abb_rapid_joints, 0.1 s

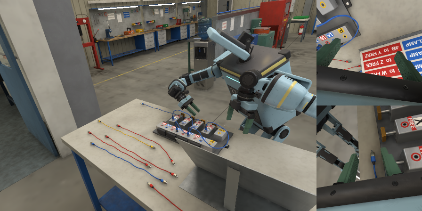R joints 87 40 -68 105 -60 78 -71, 385 -66 64, -49 64 -59, 79 61 0, 46. L joints 137 77 -84 132 -77 101 -124, 372 336 208, 19 0 -98, 0 100 0, 110. Torso joints 420. Base. Camera 841 937 686, -18 -87 -45, -96 24 -10
T_ROB_R: MoveAbsJ [86.9,40.2,-67.7,104.6,-59.6,78.2,-71.0], vmax, fine, tool0;
T_ROB_R: g_MoveTo 46.4;
T_ROB_L: MoveAbsJ [137.0,76.9,-84.1,132.0,-77.4,100.5,-123.7], vmax, fine, tool0;
T_ROB_L: g_MoveTo 110.0;
Set_torso [419.8];
Set_base [0.0,0.0,0.0];

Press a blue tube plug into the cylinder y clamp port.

T_ROB_R: MoveAbsJ [86.6,40.3,-67.8,105.2,-60.1,77.2,-70.4], vmax, fine, tool0;
T_ROB_R: g_MoveTo 22.4;
